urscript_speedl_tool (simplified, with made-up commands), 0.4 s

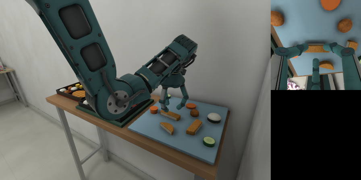R 120 288 505, 0 100 0, 25 0 -97, 43, tips 0 -30 152, 26 15 153, -26 15 152. Base. Camera 345, -3 38 92, 100 9 0

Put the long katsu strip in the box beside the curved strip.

speedl(in_tool([0.002, -0.001, 0.045, 0.00, 0.00, 0.00]), a=5)
rq_move(178)
set_thumb([0.000, -0.002, 0.001])
set_index([0.003, 0.002, 0.000])
set_middle([0.000, 0.000, 0.000])
set_base([0.000, 0.000, 0.000])
